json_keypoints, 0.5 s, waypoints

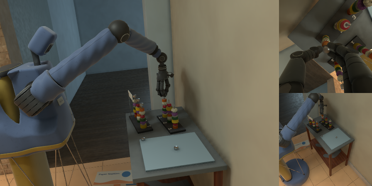R 822 212 200, 1 0 -100, -69 -73 0, 12, tips 0 -19 176, 15 14 177, -15 17 178. Base. Camera 556 -1370 736, 5 95 -31, 99 -8 -9
{"arm": {"points": [821.5, 212.8, 319.7, 833.1, 224.1, 199.7, 811.0, 200.6, 199.6], "thumb": [0.0, -18.9, 176.3], "index": [15.2, 14.2, 177.3], "middle": [-15.2, 17.5, 178.0]}, "base": [0.0, 0.0, 0.000]}

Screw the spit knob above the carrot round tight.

{"arm": {"points": [821.4, 211.3, 317.6, 831.8, 207.9, 197.7, 812.1, 212.8, 197.6], "thumb": [0.0, -1.1, 168.8], "index": [15.2, 2.9, 172.5], "middle": [-15.2, 2.6, 172.4]}, "base": [-0.2, 0.1, 0.000]}
